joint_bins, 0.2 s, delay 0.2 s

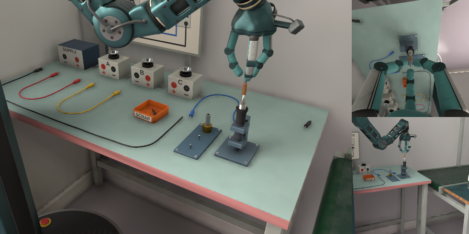R joints 19 35 92 22 -93 152, 578 -130 1032, 0 0 -100, -96 -29 0, 17, tips 0 -16 152, 14 8 152, -16 9 152. Torso joints 757. Camera 329 -806 1320, 11 86 -51, 99 -12 2

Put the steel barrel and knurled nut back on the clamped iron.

116 117 155 133 113 130 40 128 127 129 128 128 128 128 128 128 128
